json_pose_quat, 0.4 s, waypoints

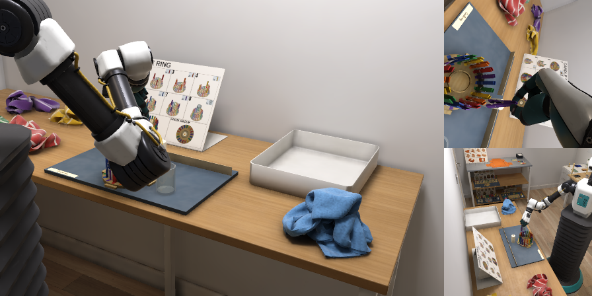R 449 -338 200, 31 -40 -86, 73 68 -5, 0, tips 15 38 123, 17 55 125, 6 44 65, -10 41 58, -21 41 52. Base. Camera -810 -501 586, 93 -4 -36, -3 -100 3
{"arm": {"position": [0.449, -0.338, 0.200], "rotation": [0.230, 0.378, 0.887, -0.129], "gripper": 0.000, "thumb": [0.015, 0.038, 0.123], "index": [0.017, 0.055, 0.125], "middle": [0.006, 0.044, 0.065], "ring": [-0.010, 0.041, 0.058], "little": [-0.021, 0.041, 0.052]}, "base": [0.000, 0.000, 0.000]}

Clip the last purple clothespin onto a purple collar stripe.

{"arm": {"position": [0.422, -0.281, 0.195], "rotation": [0.257, 0.086, 0.962, -0.028], "thumb": [0.017, 0.050, 0.119], "index": [0.019, 0.042, 0.120], "middle": [0.006, 0.045, 0.063], "ring": [-0.010, 0.042, 0.056]}}
